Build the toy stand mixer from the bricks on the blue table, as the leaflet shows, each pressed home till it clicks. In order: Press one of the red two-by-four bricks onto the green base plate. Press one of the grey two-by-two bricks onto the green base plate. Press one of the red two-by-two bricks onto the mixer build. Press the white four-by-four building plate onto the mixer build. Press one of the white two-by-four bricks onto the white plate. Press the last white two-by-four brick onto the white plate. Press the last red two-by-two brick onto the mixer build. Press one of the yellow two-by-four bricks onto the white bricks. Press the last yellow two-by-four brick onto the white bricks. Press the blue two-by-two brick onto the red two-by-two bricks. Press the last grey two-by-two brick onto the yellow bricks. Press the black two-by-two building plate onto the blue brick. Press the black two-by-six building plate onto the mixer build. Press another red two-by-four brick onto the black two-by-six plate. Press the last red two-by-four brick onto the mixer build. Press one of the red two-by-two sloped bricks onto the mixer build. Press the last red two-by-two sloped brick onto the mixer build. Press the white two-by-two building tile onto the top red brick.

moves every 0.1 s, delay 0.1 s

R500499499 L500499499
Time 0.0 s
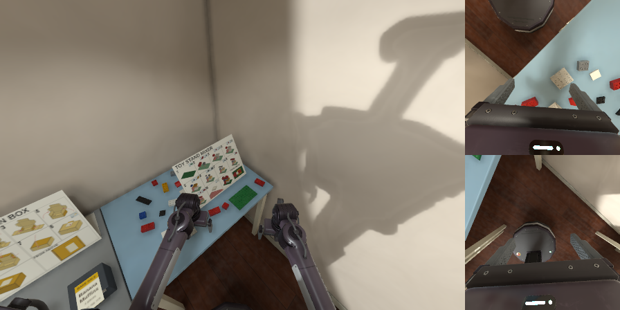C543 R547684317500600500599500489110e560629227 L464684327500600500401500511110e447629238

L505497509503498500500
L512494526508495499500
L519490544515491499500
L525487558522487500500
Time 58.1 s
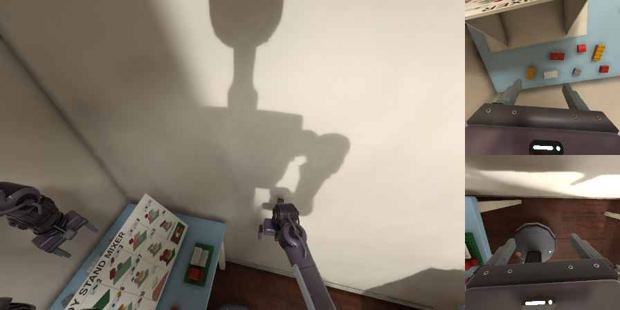C543 R548684317500600500599500489110e561629227 L366661305500600500457500410081e374543248

L478561494500491501500
L481563494500491500500
L483561494500492500500
L487553495500493500500
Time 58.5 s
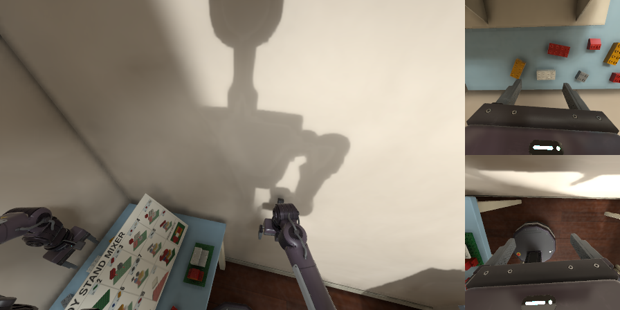C543 R548684317500600500599500489110e561629227 L355688303500600500471500404081e375566253

L492542496500494501500
L497528498
L500515499501499500500
L501506499
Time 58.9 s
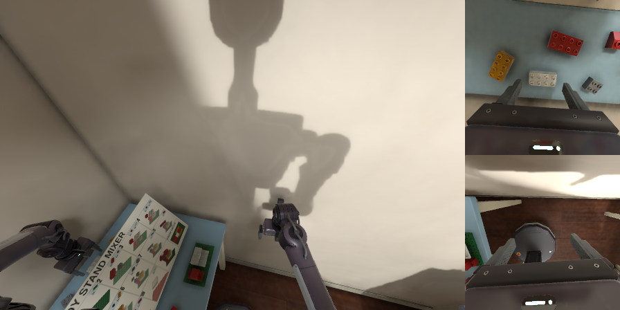C543 R548684317500600500599500489110e561629227 L350707301500600499479499402081e383585258

hold
hold
hold
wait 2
L502498498
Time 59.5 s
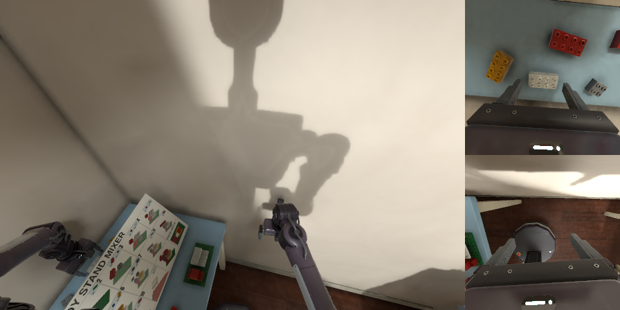C543 R548684317500600500599500489110e561629227 L349709301500600500479500402081e384587259

hold
L502498498
hold
hold
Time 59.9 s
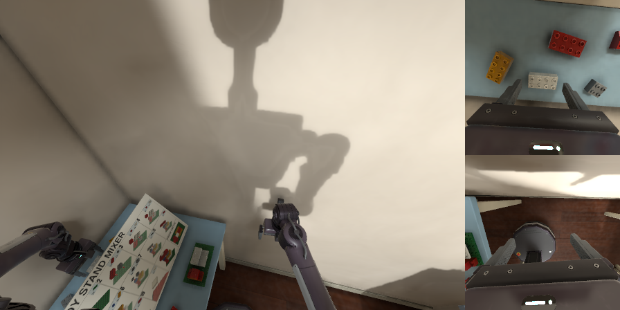C543 R548684317500600500599500489110e561629227 L350709301500600500479500402081e384586259

hold
L500506499500500501500
L500513499
L501515499
L500512499500501500500
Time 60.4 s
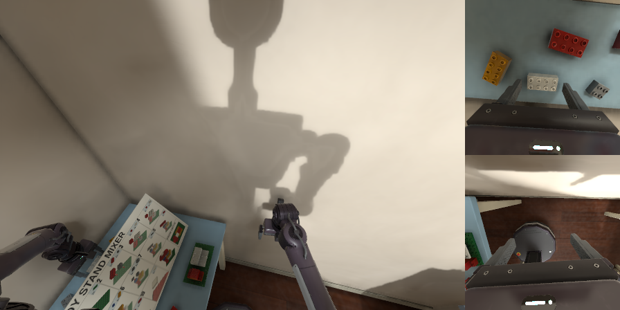C543 R548684317500600500599500489110e561629227 L349712301500600500479500402081e386590261

L500506499
hold
L501498498
hold
